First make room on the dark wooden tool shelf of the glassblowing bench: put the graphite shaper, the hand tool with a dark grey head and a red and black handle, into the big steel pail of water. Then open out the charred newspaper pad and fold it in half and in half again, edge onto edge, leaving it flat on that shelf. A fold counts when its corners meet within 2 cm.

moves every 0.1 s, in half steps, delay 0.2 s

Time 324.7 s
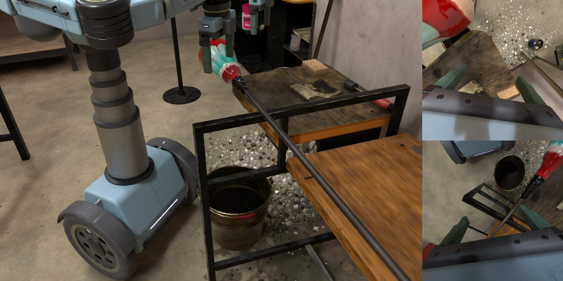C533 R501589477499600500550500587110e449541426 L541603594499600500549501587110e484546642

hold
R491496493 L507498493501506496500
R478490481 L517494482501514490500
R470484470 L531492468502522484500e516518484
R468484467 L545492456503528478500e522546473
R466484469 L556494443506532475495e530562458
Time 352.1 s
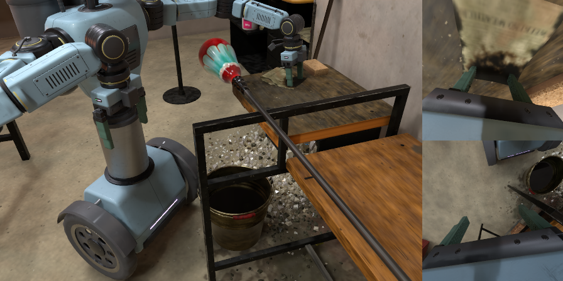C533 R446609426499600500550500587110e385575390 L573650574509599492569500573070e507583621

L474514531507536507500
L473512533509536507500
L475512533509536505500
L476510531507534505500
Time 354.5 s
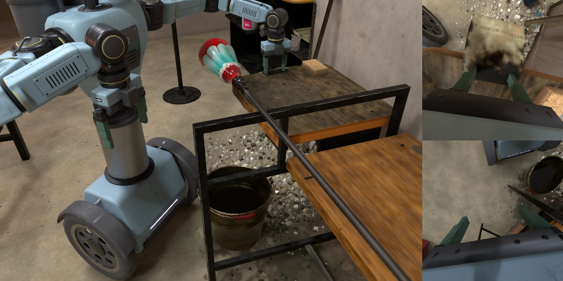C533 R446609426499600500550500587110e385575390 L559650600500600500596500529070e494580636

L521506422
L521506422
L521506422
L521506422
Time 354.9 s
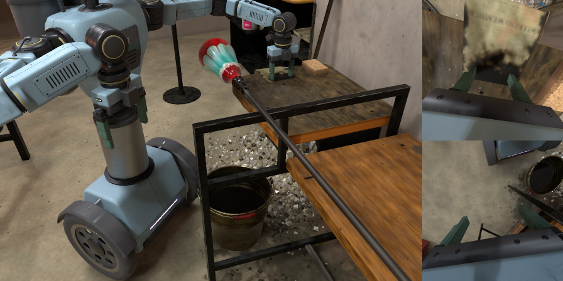C533 R446609426499600500550500587110e385575390 L564650582500600500596500529070e504583625

L521506422
L521506422
L521506422
L521508422
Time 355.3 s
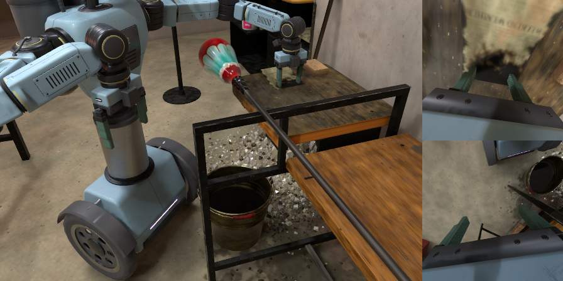C533 R446609426499600500550500587110e385575390 L568650567500600500596500529070e510584616

L521506422
L521506424
L521506424
L518506430
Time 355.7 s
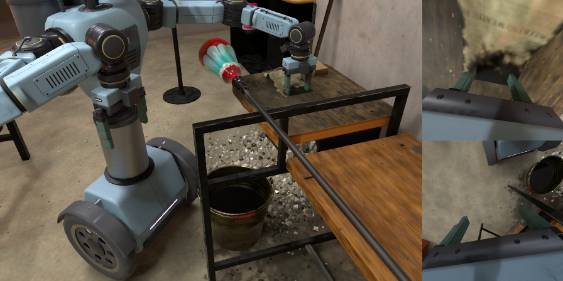C533 R446609426499600500550500587110e385575390 L574650549500600500596500529070e518586598

L514506443
L509506465
L502506484
hold
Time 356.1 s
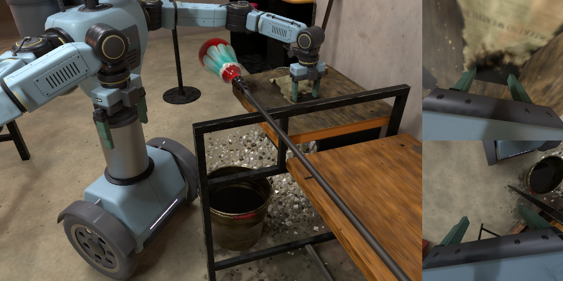C533 R446609426499600500550500587110e385575390 L577650537500600501596500529070e520587586

hold
L500482502
L497460508
L493434519
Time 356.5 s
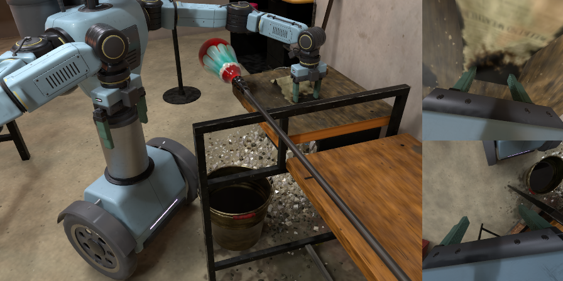C533 R446609426499600500550500587110e385575390 L577649537500600501596500528070e521587586

L489426535
L481444562
L472474587498502500500
L470494597
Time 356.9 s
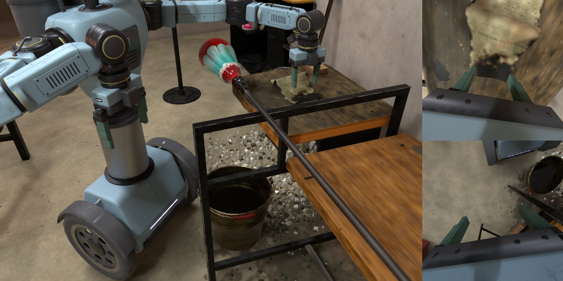C533 R446609426499600500550500587110e385575390 L575636545500600500596500529070e519581596

L471508591500500502500
L480532560
L492554527e489512519
L499560508e498514502
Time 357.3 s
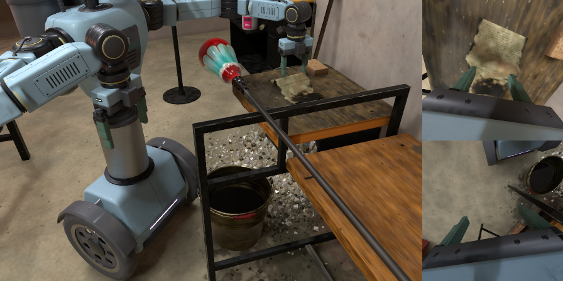C533 R446609426499600500550500587110e385575390 L569638563500600499596500528070e512582613

L500554502e498514500
L500544500e501514496
L500526498e498506500
L500492500
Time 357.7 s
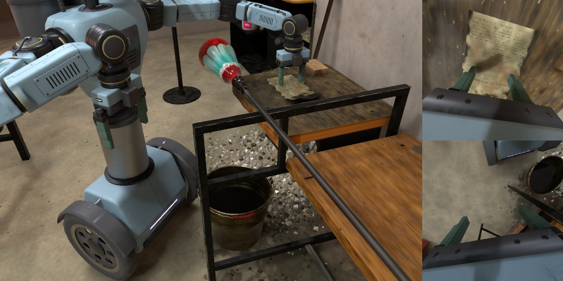C533 R446609426499600500550500587110e385575390 L569649564499600500596501528070e512585613

L500462500
L500440498500494500500
L501434496500484500506
L503456494500466500500
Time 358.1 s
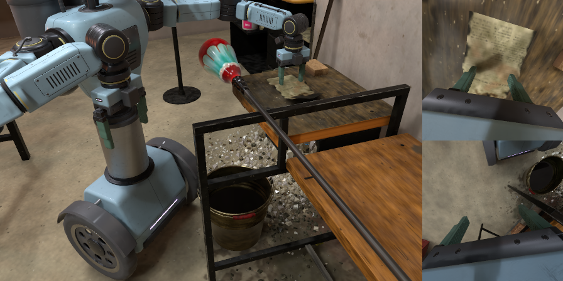C533 R446609426499600500550500587110e385575390 L569643564500600500595501530070e512583613

L503484492500452500505
L503498490500446500500
L501500490500446500505
L501500490500446500500
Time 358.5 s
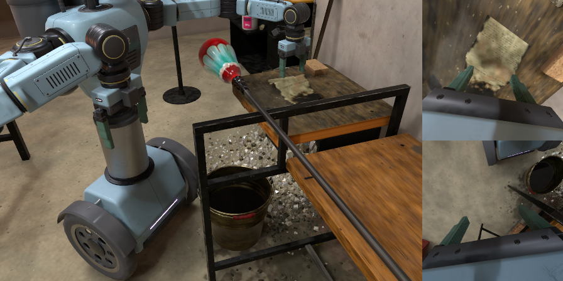C533 R446609426499600500550500587110e385575390 L569637562500600499581500559081e513582612

L503500490500444500505
L503500490500444500500e503492494
L503500490500444500505e505494491
L503498490498444500500
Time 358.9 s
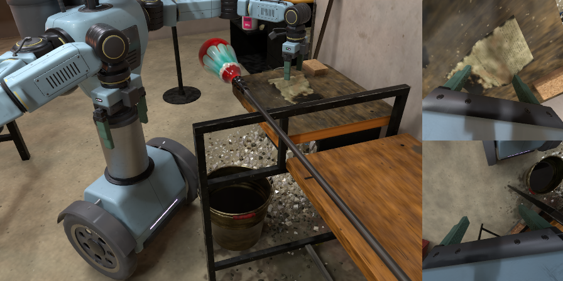C533 R446609426499600500550500587110e385575390 L570637561500600500554500584091e513582611

L503500492500444500504
L503498492500444500500
L503498490500446500504
L503500490500450500500
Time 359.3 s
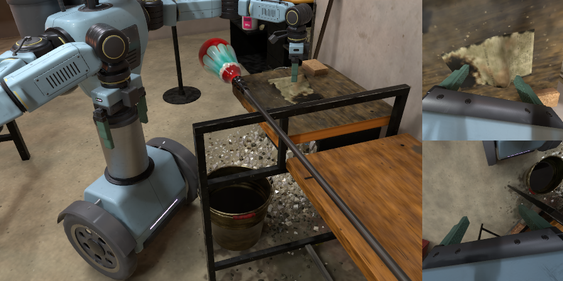C533 R446609426499600500550500587110e385575390 L570637559501600500515500599100e514582609

L501500492500456500500
L501500494500468500500
L501500496500478500500
hold
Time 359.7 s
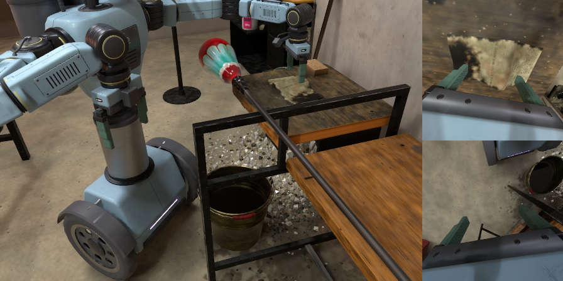C533 R446609426499600500550500587110e385575390 L571637557501600500477500597104e515582607

L500500500500498500503
hold
hold
hold
